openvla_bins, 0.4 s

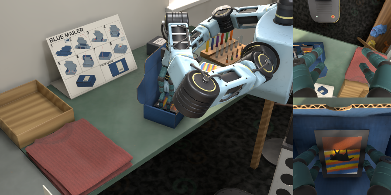R 105 27 1650, 0 82 58, -49 51 -71, 89, tips 19 -53 132, 19 52 132, -19 53 132, -19 -53 132. L 91 -46 1236, 0 82 58, -51 49 -70, 78, tips 19 47 131, 19 -47 131, -19 -47 131, -19 47 131. Base. Camera 1807, 0 -82 -58

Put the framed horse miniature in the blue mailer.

128 133 131 128 128 128 174 128 114 127 128 151 128 128 150 128 128 105 128 128 128 128 128 128 128 180 128 128 128 128 128 128 128 128 128 128 128 128 128 128 128
